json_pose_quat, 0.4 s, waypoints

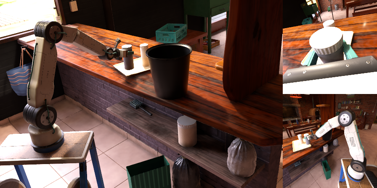R 862 -436 589, 82 -49 -29, -52 -86 -1, 64. Camera -1028 -736 1249, 88 11 -46, 7 -99 -10
{"arm": {"position": [0.862, -0.436, 0.589], "rotation": [0.157, 0.771, -0.219, 0.577], "gripper": 0.064}}

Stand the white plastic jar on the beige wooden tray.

{"arm": {"position": [0.949, -0.450, 0.571], "rotation": [0.164, 0.771, -0.231, 0.571], "gripper": 0.051}}
